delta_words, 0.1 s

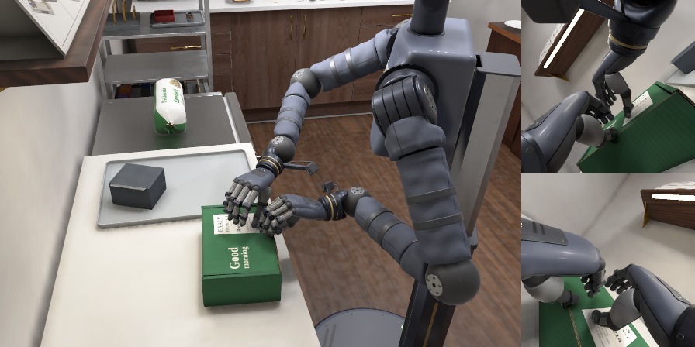R -29 715 896, -31 77 -56, -37 -64 -67, 50, tips 22 13 124, 21 78 125, 4 78 125, -13 78 121, -28 80 109. L 19 729 884, -73 63 -28, 64 77 6, 13, tips 15 -34 124, 21 -61 125, 4 -62 126, -12 -62 122, -28 -64 109. Base. Camera 833, 0 54 84, 100 -1 0

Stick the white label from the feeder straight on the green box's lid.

R left 30 down 5 near 4 tipaway 0 open 6t498495500i500500500m500500500r500500500l500500500 L left 1 down 3 tipaway 0 open 10t502509501i500500500r500500500l500500500 B500500500
